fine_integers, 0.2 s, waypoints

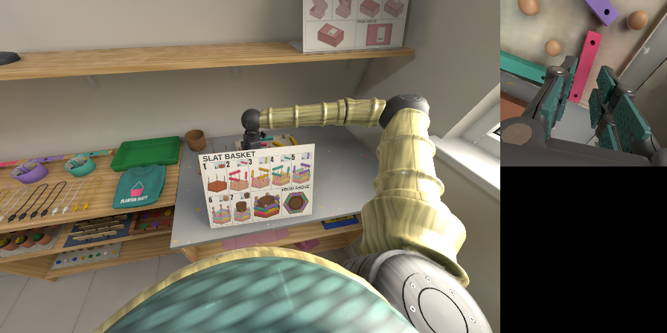R 674 -237 67, -1 0 -100, -100 -7 1, 27. Base. Head -20 47. Camera 125 -27 657, 64 -23 -73, -34 -94 0
67362,-23701,6682,22869,-21418,-25,2656,0,0,0,-3496,8199

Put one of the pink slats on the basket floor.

67426,-23799,3507,22813,-21515,-24,2655,4,0,1,-3489,8197
